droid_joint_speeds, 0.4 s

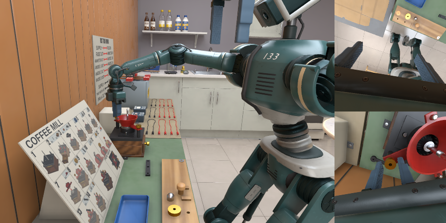R joints 101 38 -126 53 -65 73 163, 592 -379 911, 0 0 -100, -44 90 0, 31. L joints 145 53 -104 101 -51 113 -128, 350 261 1249, 0 0 -100, 0 -100 0, 110. Torso joints 388. Base. Camera 533 688 1224, -16 -95 -26, -99 16 3

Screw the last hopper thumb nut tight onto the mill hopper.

[-0.02, 0.02, 0.05, 0.02, -0.05, 0.01, -0.45, 0.71, 0.00, 0.00, 0.00, 0.00, 0.00, 0.00, 0.00, 0.00, 0.000, 0.000, 0.000, 0.000]
